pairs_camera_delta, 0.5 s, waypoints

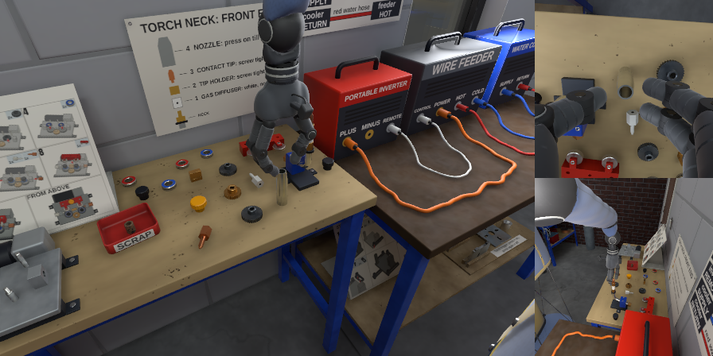R 34 -39 675, 4 80 60, -89 30 -34, 37, tips 0 -30 177, 15 29 178, -15 29 178. Base. Camera 1320, -3 -80 -60

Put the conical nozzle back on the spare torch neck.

position x=+2 y=+41 z=+32 rotation rx=+0.0 ry=+0.0 rz=-0.1 grip=-18 thumb thumb_x=+0 thumb_y=+14 thumb_z=+0 index index_x=+0 index_y=-12 index_z=+1 middle middle_x=+0 middle_y=-12 middle_z=+1 | base forward=+0 left=+0 turn_left=+0.0
